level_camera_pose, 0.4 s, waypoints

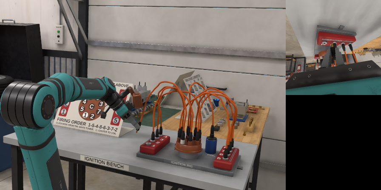R -6 409 1432, 67 73 10, -14 -1 99, 14. Base. Camera 539, 1 18 98, 100 -5 0
R498602608567573510486499599014 B500500500

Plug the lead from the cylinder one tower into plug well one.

R510609599579553531464500593000
